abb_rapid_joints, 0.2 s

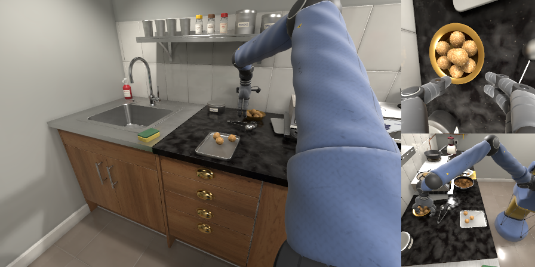R joints -33 135 -12 64 -49 39 -16, 710 -994 62, 9 -25 -96, -38 89 -27, 73, tips 0 -48 176, 15 46 178, -15 47 178. Torso joints 415. Base. Head -43 26. Camera 122 -71 422, 66 -61 -44, -68 -73 0
MoveAbsJ [-32.8,134.9,-11.9,64.3,-48.5,39.5,-15.9], vmax, fine, tool0;
g_MoveTo 72.6;
Set_thumb [0.0,-48.3,176.3];
Set_index [15.2,46.5,178.4];
Set_middle [-15.2,46.9,178.3];
Set_torso [414.9];
Set_base [0.0,0.0,0.0];
Set_head [-43.0,25.7];

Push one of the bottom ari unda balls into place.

MoveAbsJ [-31.9,134.4,-11.9,65.6,-47.9,37.7,-15.7], vmax, fine, tool0;
g_MoveTo 72.8;
Set_thumb [0.0,-48.3,176.2];
Set_index [15.2,46.8,178.5];
Set_middle [-15.2,47.2,178.3];
Set_base [0.1,0.0,0.0];
Set_head [-42.9,25.9];
